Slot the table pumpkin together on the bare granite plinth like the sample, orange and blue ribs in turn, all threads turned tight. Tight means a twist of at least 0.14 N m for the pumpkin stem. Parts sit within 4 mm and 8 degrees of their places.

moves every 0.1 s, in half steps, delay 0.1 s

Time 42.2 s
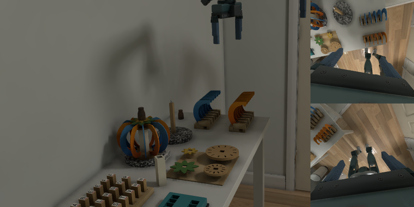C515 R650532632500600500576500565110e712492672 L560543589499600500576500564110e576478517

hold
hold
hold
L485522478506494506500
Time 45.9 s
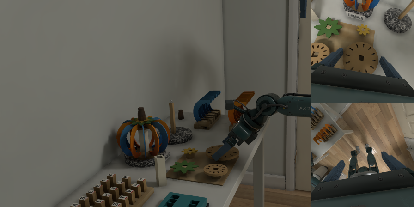C515 R650532632500600500576500565110e712492672 L539622529437573529542500591110e639576474

hold
L502498499500500500488
hold
L500500500
hold
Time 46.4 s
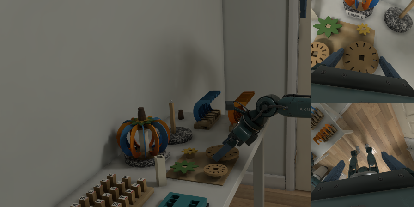C515 R650532632500600500576500565110e712492672 L540622528437573529542500591103e639576474

hold
L500500500500500500494
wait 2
L498468501
L497436502
L493416511
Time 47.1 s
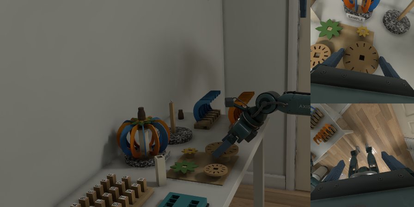C515 R650532632500600500576500565110e712492672 L539615529437573529542500591103e638574472

L484412525
L472422544
L461438561500502500500e414498519
L455456574e404498530
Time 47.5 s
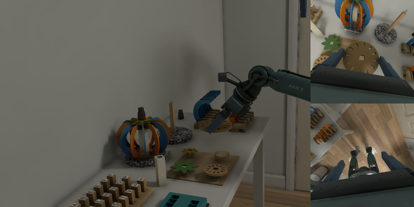C515 R650532632500600500576500565110e712492672 L534598538438573529542500591103e624573474

L452472581500502500500
L451478583
L449478584500502500500
L449478584
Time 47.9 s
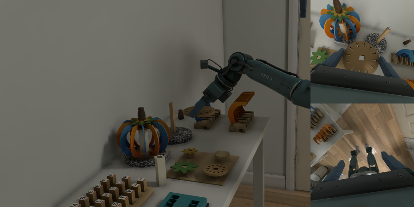C515 R650532632500600500576500565110e712492672 L522592556438573529543500590103e604573484

L451480583502502499500
L452480585
L452480585500504500500
L453480582
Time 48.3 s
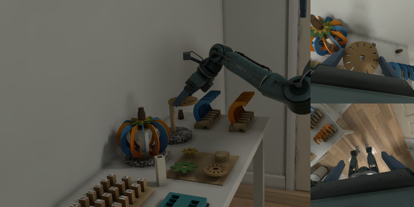C515 R650532632500600500576500565110e712492672 L511587574439573530544500590103e589571501

L458484575
L471502554
L486520531
L496518514
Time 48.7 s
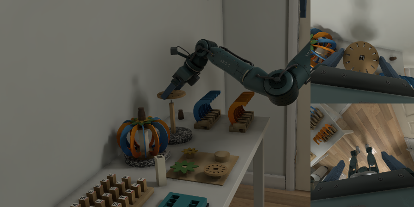C515 R650532632500600500576500565110e712492672 L503587585439573530544500590103e583570514

L500508504
hold
hold
hold
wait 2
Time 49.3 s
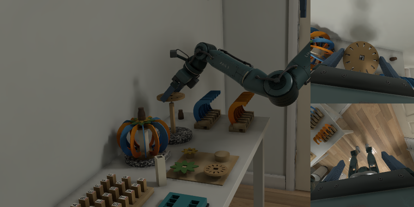C515 R650532632500600500576500565110e712492672 L503588586439573530545500590103e584571514

L501510497
L501522495501500502500
L501522495
L501518497
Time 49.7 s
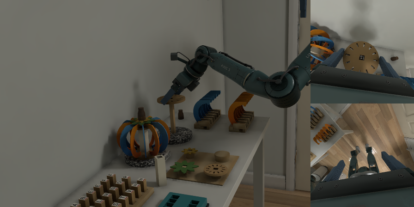C515 R650532632500600500576500565110e712492672 L504592585438573531545500589103e585572513

L500516500
L500516500
hold
L500502500
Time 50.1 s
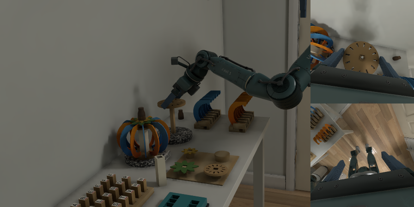C515 R650532632500600500576500565110e712492672 L503594585438573531545500590103e586573513

hold
hold
L502530499
L502562499
L500580500
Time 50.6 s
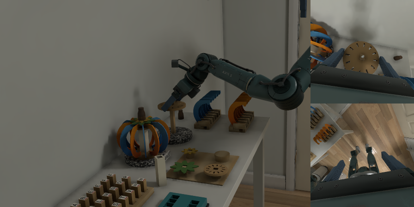C515 R650532632500600500576500565110e712492672 L503601585438572531545500589103e588574513

L502580499
L503576501
L503568501
L502550499
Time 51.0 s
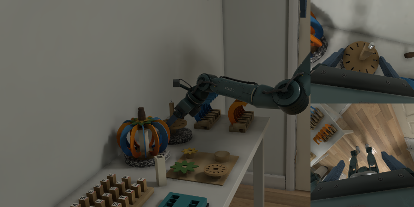C515 R650532632500600500576500565110e712492672 L503617585438572531544500590103e591578515

L502532499
L502514499
hold
hold
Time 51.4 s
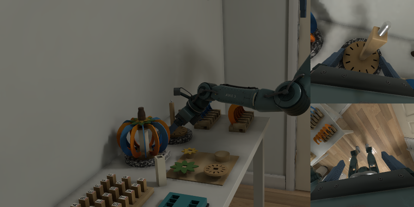C515 R650532632500600500576500565110e712492672 L503622585438572531545500590103e592579516

L502500499499500498510
hold
hold
hold
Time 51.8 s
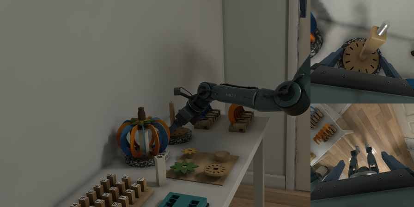C515 R650532632500600500576500565110e712492672 L504622585439573530545500590110e592579516

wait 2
L498500501e491490492
Le477476481
Le470466476
L501500502e468462477
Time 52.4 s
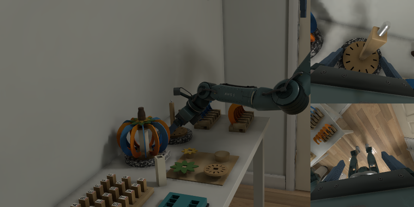C515 R650532632500600500576500565110e712492672 L503622585438573530544500590110e588575513

Le467460479
Le468460484
L500502500e471460489
Le473460493
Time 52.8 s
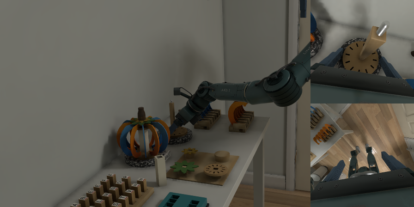C515 R650532632500600500576500565110e712492672 L503622585438573530544500590110e581566509

Le474460494
Le476462495
Le478464499
L501502502e480466502
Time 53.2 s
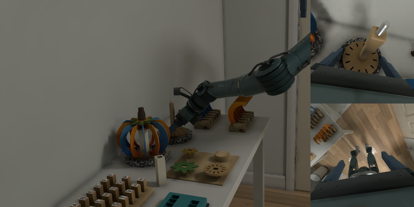C515 R650532632500600500576500565110e712492672 L503622585438572530544500590110e576558508

Le481466504
Le484468504
L502502499500502500500e483470507
Le490478503
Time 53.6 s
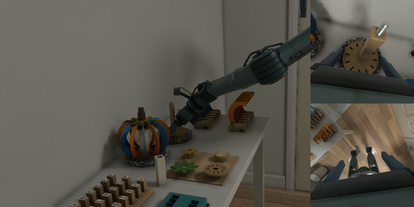C515 R650531632500600500576500565110e712492672 L503622585438572530544500590110e572550509

hold
L500502500
hold
hold
L505468497
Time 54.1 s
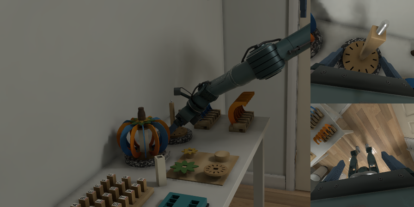C515 R650532632500600500576500565110e712492672 L503622585438572531545500589110e571549510

L514432492
L521408488
L527400487
L529398486
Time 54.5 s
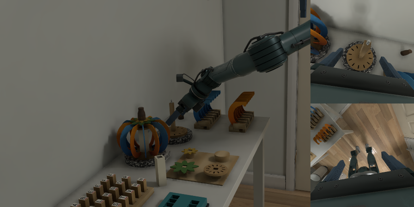C515 R650532632500600500576500565110e712492672 L508604582438572531545500589110e571540501

L529396486
L529396483
L529396483
L530400476499500498500
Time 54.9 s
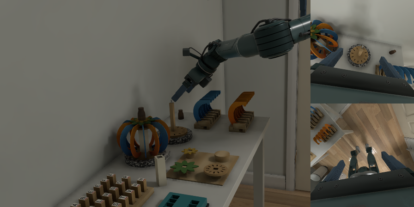C515 R650532632500600499576500565110e712492672 L515581579438572531545500589110e572530492

L528406465497502495460
L521430440494508490460
L515458413491512484460
L509482398489514481460
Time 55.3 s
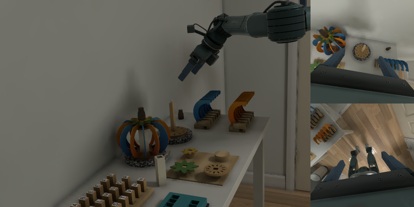C515 R650532632500600499576500565110e712492672 L521566566445578530549501587090e579519480

L505496391489516481460e555452439
L504504390486516480461
L504504390486516480500
L504504390485516481500
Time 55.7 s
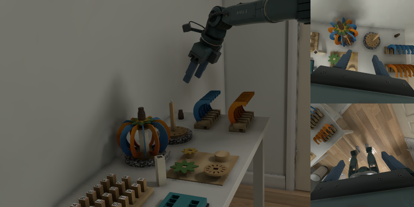C515 R650532632500600499576500565110e712492672 L523566541462588529560500580054e591509468

L504502390485516481500
L505504389483516482500
L505504389483516482500
L504502390483516482500
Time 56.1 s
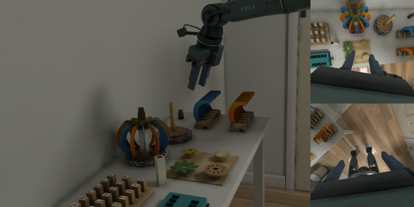C515 R650532632500600500576500565110e712492672 L524566517478595522569500572042e598504464

L504502390481516483500e514496492
L505502389480516486500e512498493
L504504387480516486500
L504514390480514486500
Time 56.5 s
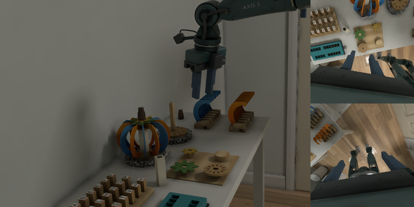C515 R650532632500600500576500565110e712492672 L526567492491599511577500563042e601503463

L502532400481514488500
L501562426485512490500
L501588453492506493500
L501604478496502498500
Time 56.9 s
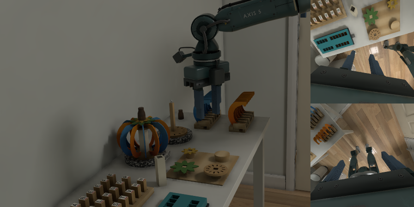C515 R650532632500600500576500565110e712492672 L527579475500600501582499557042e598505464

L501604495
L500588500
L500566500498500501500
L501536502
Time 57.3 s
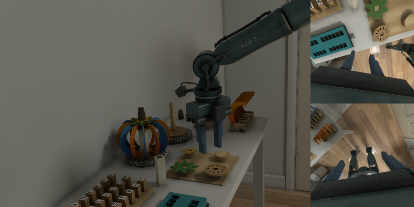C515 R650532632500600500576500565110e712492672 L527599474500600500582500557042e593510467

L500510500
hold
hold
hold
B499504496
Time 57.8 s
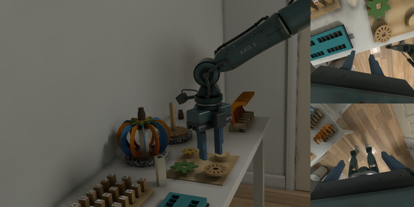C515 R650532632500600500576500565110e712492672 L527600474500600500582500557042e592510467

B498511488
B497518478
B495524471
B494529467
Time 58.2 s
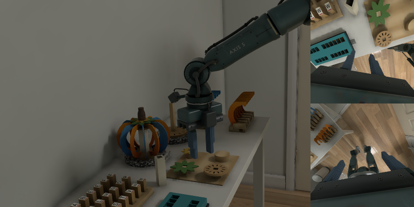C515 R650532628500600499579500561110e714492665 L518600479500600500585500552042e583510468

B494531464
B495532463
B495530465
B495526469
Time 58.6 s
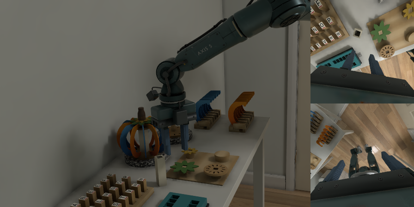C515 R649532622500600500586500551110e717492652 L501600488500600500591500542042e564510470

B496521475
B497515482
B499508491
hold
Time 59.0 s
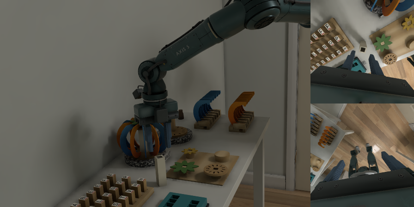C515 R648532618500600500589500546110e718492644 L493601493500600500593500537042e555510472

hold
hold
hold
hold
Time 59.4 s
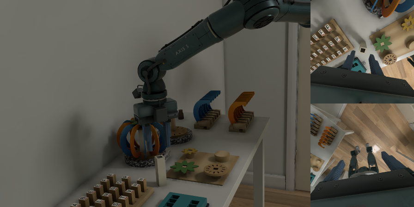C515 R649532619500600500589500547110e718492645 L493600493500600500593500537042e555510472

hold
L500502500
L501514502
L500526504500502500500
L499518503
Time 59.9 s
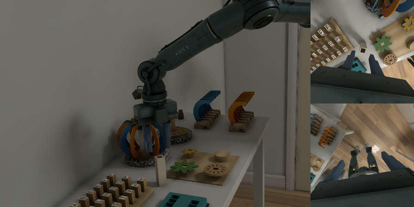C515 R649532619500600500589500547110e718492645 L493602494500600500593500537042e554511473

hold
L500500500
hold
hold
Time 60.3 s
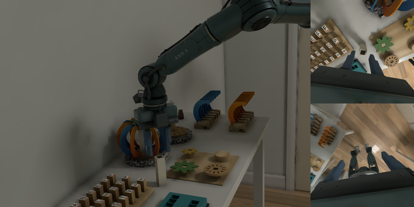C515 R649532619500600500589500547110e718492645 L493604494500600500593500536042e554511473

hold
hold
L501516502
L501534502501502502500
L501538502
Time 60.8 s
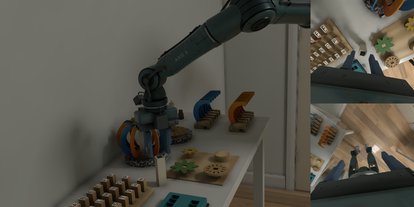C515 R649532619500600500589500547110e718492645 L493608494499600500593500536042e553513474

L502532499
L500520500
L499506498
hold
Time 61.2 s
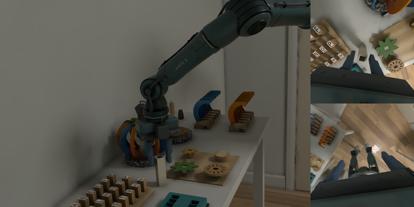C515 R649532619500600500589500547110e718492645 L493612494499600500594501535042e552514476

L500500500500500500478
L500500500
hold
hold
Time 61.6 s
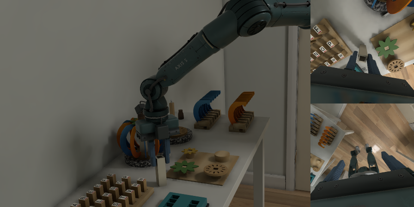C515 R649532619500600500589500547110e718492645 L493612494499600500594501535023e552514476

hold
hold
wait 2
L500464500
L501428502
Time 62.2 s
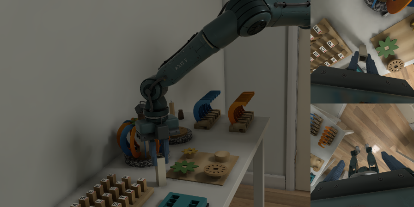C515 R648532619500600500589500547110e718492645 L493609494499600501594501535023e553513474

L499406503
L501400509502498499500
L503404529502494499500
L507414552499488498500
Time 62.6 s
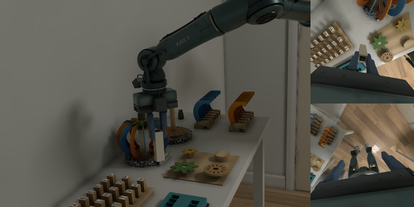C515 R649532619500600500589500547110e718492645 L493588497499600501593500537023e558506469

L512438576499482498500
L514462593500478500500
L515480602500476500500
L516486604500474500500
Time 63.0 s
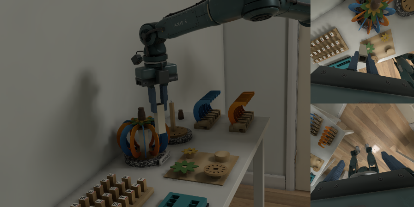C515 R649532619500600500589500547110e718492645 L496578516499600500586500551023e555507473

L517490606500474500500
L517490606500476500500
L517490606500476500500
L516490604502474499500
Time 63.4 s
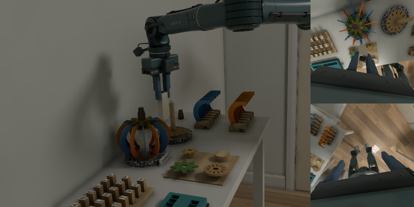C515 R649532619500600500589500547110e718492645 L499575539499600500574501567023e547516483

L516488604502474499500
L515488607500474500500
L515490607500474500500
L516490604501476502500e483534586
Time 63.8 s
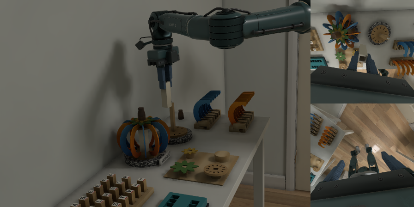C515 R649532619500600500589500547110e718492645 L502573563500600500559500580023e541527500

L516488599501476502500e488524588
L514492593500478500500e492514587
L511508567500484500500e498512561
L505520536500492500500
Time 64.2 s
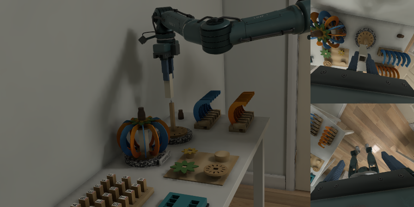C515 R649532619500600499589500546110e718492645 L505572582500600500546500589023e539531517

L502518512500496500500
hold
hold
hold
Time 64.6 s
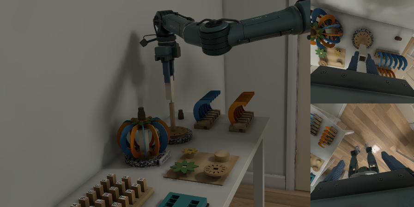C515 R649532619500600500589500547110e718492645 L505574584500600500544500590023e539532519

L500500500
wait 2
L503510501
L506518499502502499500
L503518498
L500516500
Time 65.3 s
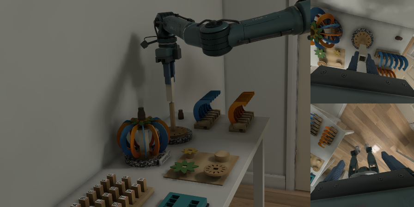C515 R649532619500600499589500547110e718492645 L506577584500600500545500589023e539532518

L500516500
L500514500
L500508500
hold
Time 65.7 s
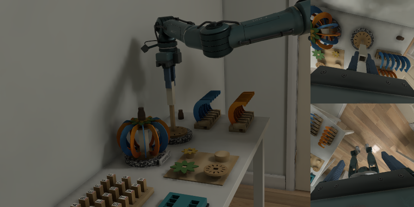C515 R649532619500600500589500547110e718492645 L506580584500600500545500589023e539533517

hold
L502528499
L502558499
L500574500
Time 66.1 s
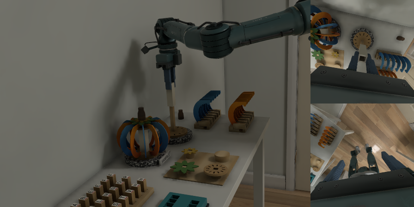C515 R649532619500600500589500547110e718492645 L506584584500600500545500589023e540535517

L500576500
L500570500
L500562500
L502546499
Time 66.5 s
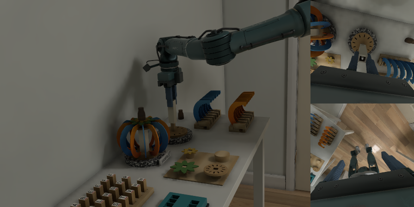C515 R649532619500600500589500547110e718492645 L506600584500600500545500589023e541540518

L502528499
L500514500
hold
hold
